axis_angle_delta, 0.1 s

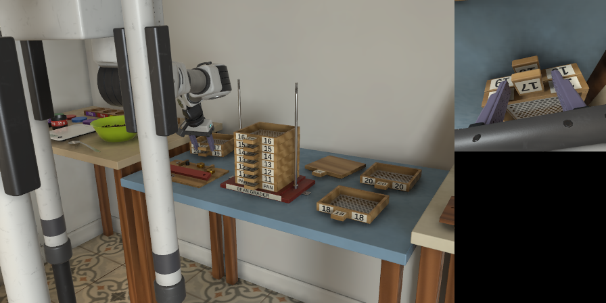R 917 291 44, 40 2 -92, -9 100 -2, 60. Base. Camera -428 -625 535, 82 49 -30, 51 -86 -4

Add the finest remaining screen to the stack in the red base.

position: 0.0 0.0 -0.2
base: 0.0 0.0 0.0
